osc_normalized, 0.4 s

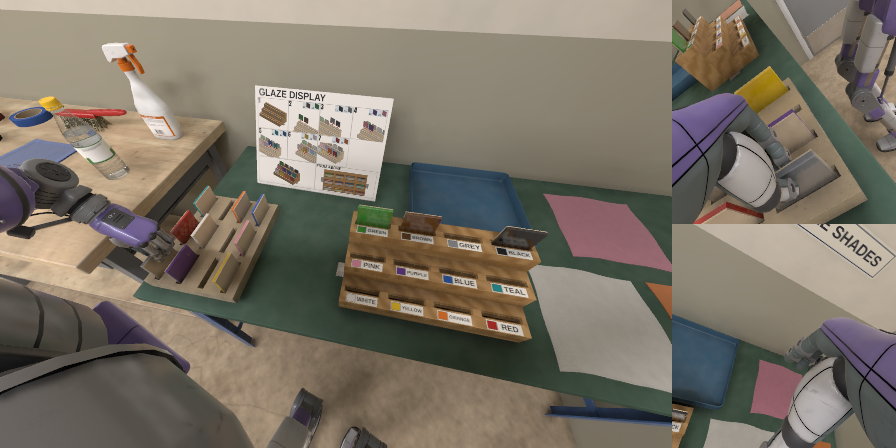R 502 -288 542, 0 0 -100, 100 0 0, 96, tips 15 -12 123, 21 106 124, 4 106 125, -13 107 122. L 175 539 75, 0 0 -100, -29 96 0, 3, tips 15 -36 124, 20 -54 125, 4 -54 125, -12 -54 122. Base. Head 28 52. Camera 137 35 544, 54 29 -79, 47 -88 0

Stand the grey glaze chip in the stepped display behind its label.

[0.000, 0.000, 0.000, 0.000, 0.000, 0.000, -1.00, 0.000, 0.000, 0.000, 0.000, 0.000, 0.000, 0.000, 0.000, 0.000, 0.000, 0.000, 0.000, 0.003, -0.005, 0.333, 0.000, 0.000, 0.000, 1.00, 0.000, 0.000, 0.000, 0.000, 0.000, 0.000, 0.000, 0.000, 0.000, 0.000, 0.000, 0.000, 0.000, 0.000, 0.000, 0.000, 0.000]
